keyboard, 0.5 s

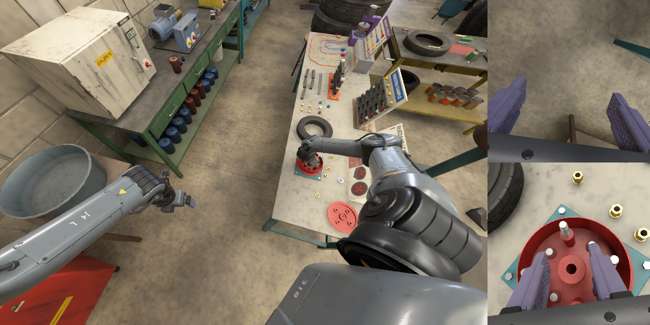R 432 876 497, 56 77 31, 49 0 -87, 46. L -257 658 160, 3 100 3, 100 -3 2, 94. Base. Camera 962, 0 88 47, 100 0 0

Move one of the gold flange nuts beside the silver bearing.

R> d35 r41 s31 q16 j1
